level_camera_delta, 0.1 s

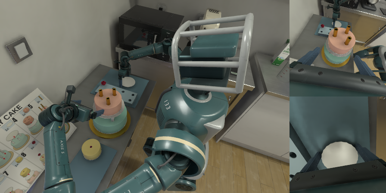R -73 797 903, 0 100 1, 38 -1 92, 110. L -188 562 439, 28 64 72, 93 1 -37, 110. Base. Camera 1642, 8 73 68, 99 -10 0

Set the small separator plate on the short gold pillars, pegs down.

R500500500500500500485 L500500500 B500500500
